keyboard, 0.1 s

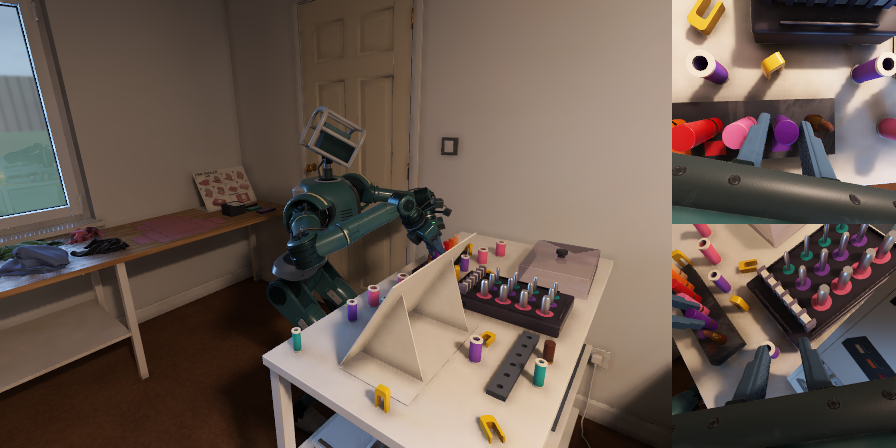R 299 420 1056, 59 77 24, 37 1 -93, 33. L 351 511 1268, 20 93 -31, -82 -1 -57, 32. Base. Camera 603, -1 30 96, 100 3 0

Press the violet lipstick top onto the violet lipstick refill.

-
